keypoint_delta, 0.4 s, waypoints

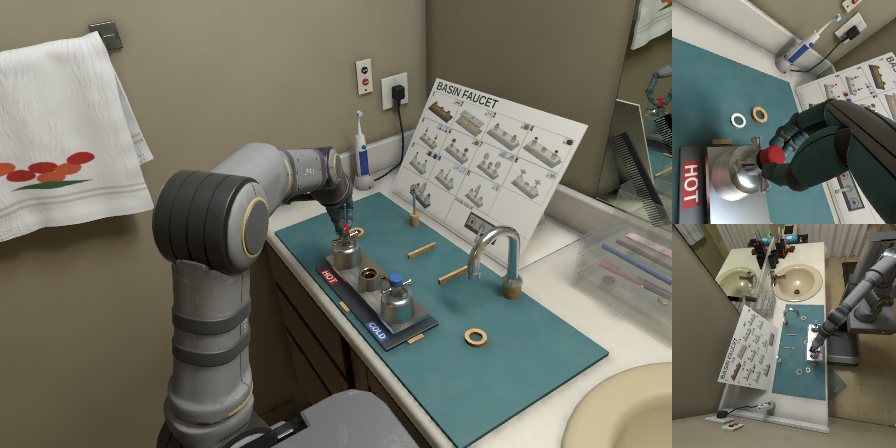R -43 508 778, 2 100 4, 29 -4 96, 14, tips 13 25 104, 21 53 105, 6 51 106. Base. Camera 630, -6 54 84, 99 11 0

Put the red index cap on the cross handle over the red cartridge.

R498506499507499515499499489t501512497i499493498m500493497 B500500500
